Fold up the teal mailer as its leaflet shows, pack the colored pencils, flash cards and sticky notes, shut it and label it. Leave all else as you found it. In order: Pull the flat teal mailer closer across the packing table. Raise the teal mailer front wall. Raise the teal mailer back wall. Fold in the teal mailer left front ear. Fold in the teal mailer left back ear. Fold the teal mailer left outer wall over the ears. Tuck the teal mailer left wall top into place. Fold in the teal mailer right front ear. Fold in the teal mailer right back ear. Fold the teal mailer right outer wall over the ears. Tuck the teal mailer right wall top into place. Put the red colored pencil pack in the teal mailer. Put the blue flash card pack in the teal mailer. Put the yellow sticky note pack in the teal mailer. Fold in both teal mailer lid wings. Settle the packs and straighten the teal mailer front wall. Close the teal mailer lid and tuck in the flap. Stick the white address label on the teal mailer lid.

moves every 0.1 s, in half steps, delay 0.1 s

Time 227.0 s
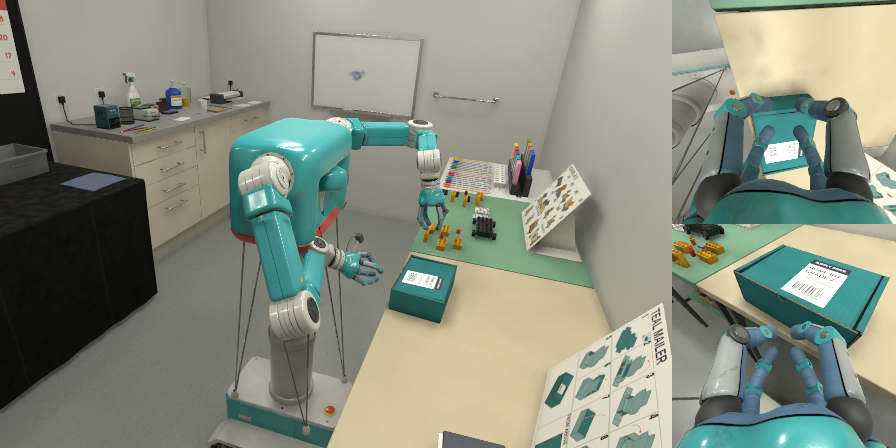C525 R541669525589541522489565424024t500481623i518500623m500518623r482500623e486649442 L589643564519598492592485537036t500525623i525500623m500475623r475500623e583587641

done
